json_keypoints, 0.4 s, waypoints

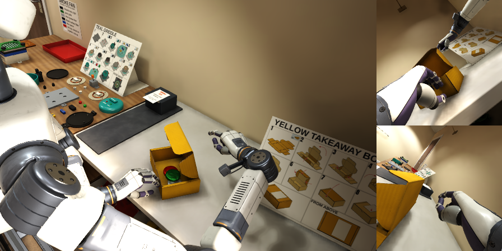R 611 -105 955, 13 57 -81, 18 79 58, 0, tips 33 78 94, 29 109 122, 5 40 64, -10 38 59, -22 38 55. L 384 -43 837, 79 -3 -61, -61 2 -79, 19, tips 15 -29 124, 21 -63 125, 4 -65 126, -13 -65 122, -28 -67 109. Base. Camera 72 -609 1575, 50 64 -59, 81 -58 6
{"right": {"points": [595.8, -172.8, 1052.6, 609.4, -112.6, 949.2, 613.0, -96.8, 960.8], "thumb": [33.2, 78.0, 94.1], "index": [28.6, 109.4, 121.7], "middle": [5.0, 39.8, 64.0], "ring": [-9.9, 37.7, 59.0], "little": [-22.0, 37.6, 54.5]}, "left": {"points": [288.5, -39.4, 910.4, 371.7, -42.8, 821.7, 395.7, -43.6, 853.0], "thumb": [15.3, -29.5, 124.1], "index": [20.9, -63.3, 125.0], "middle": [4.4, -64.6, 125.6], "ring": [-12.9, -64.6, 121.6], "little": [-27.7, -67.0, 108.7]}, "base": [0.0, 0.0, 0.000]}

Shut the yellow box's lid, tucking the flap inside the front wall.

{"right": {"points": [596.0, -172.8, 1052.5, 609.5, -112.7, 949.0, 613.2, -96.5, 960.9], "thumb": [33.2, 78.1, 94.1], "index": [29.1, 109.3, 121.6], "middle": [4.9, 39.8, 64.0], "ring": [-9.9, 37.8, 58.9], "little": [-21.5, 37.4, 54.9]}, "left": {"points": [322.2, -56.5, 909.1, 406.9, -54.0, 821.9, 430.5, -53.1, 854.0], "thumb": [15.2, -29.5, 124.1], "index": [20.8, -64.4, 125.4], "ring": [-13.0, -64.5, 121.7], "little": [-27.8, -67.0, 108.7]}, "base": [0.0, -0.1, 0.000]}
